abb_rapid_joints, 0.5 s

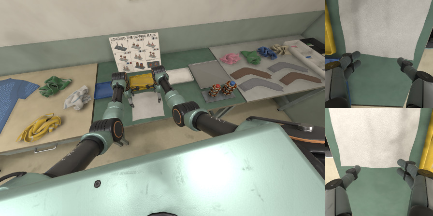R joints 39 -14 49 -8 -88 9, 596 -94 83, 0 5 -100, 100 0 0, 83, tips 0 -51 146, 12 49 147, -12 50 147. L joints 39 -13 50 -7 -89 8, 598 102 83, 0 -5 -100, -100 0 0, 84, tips 0 51 145, 12 -49 147, -12 -50 147. Torso joints 825. Base. Camera 109 -14 769, 47 -11 -87, -23 -97 0
T_ROB_R: MoveAbsJ [38.8,-13.9,49.2,-8.0,-88.4,9.2], vmax, fine, tool0;
T_ROB_R: g_MoveTo 83.4;
T_ROB_R: Set_thumb [0.0,-51.0,145.9];
T_ROB_R: Set_index [11.5,49.4,146.7];
T_ROB_R: Set_middle [-11.5,49.5,146.8];
T_ROB_L: MoveAbsJ [38.7,-13.1,49.5,-7.4,-88.5,8.4], vmax, fine, tool0;
T_ROB_L: g_MoveTo 83.6;
T_ROB_L: Set_thumb [0.0,51.1,145.3];
T_ROB_L: Set_index [11.5,-49.4,146.6];
T_ROB_L: Set_middle [-11.5,-49.7,146.7];
Set_torso [825.3];
Set_base [0.0,0.0,0.0];

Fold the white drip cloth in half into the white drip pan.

T_ROB_R: MoveAbsJ [38.0,-14.0,50.9,-8.2,-89.1,9.0], vmax, fine, tool0;
T_ROB_R: g_MoveTo 83.7;
T_ROB_R: Set_thumb [0.0,-50.4,145.9];
T_ROB_R: Set_index [11.5,49.8,146.6];
T_ROB_R: Set_middle [-11.5,49.1,146.8];
T_ROB_L: MoveAbsJ [37.9,-13.3,51.2,-7.7,-89.2,8.2], vmax, fine, tool0;
T_ROB_L: g_MoveTo 83.9;
T_ROB_L: Set_thumb [0.0,51.4,145.3];
T_ROB_L: Set_index [11.5,-49.8,146.6];
T_ROB_L: Set_middle [-11.5,-49.6,146.7];
Set_base [2.0,0.2,0.0];
